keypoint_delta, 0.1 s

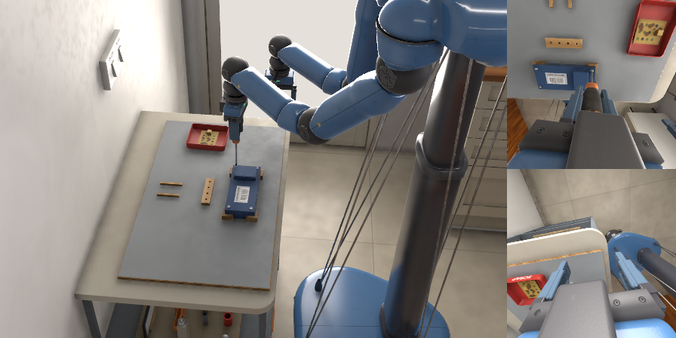R 89 1366 1844, 0 100 0, 100 0 -10, 86. L -47 1278 1580, 0 100 0, 24 0 97, 33. Base. Camera 1468, 0 67 74, 100 0 0

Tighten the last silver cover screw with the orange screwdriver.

R499500501501500499501500499 L499503499501501464499501537 B500500500
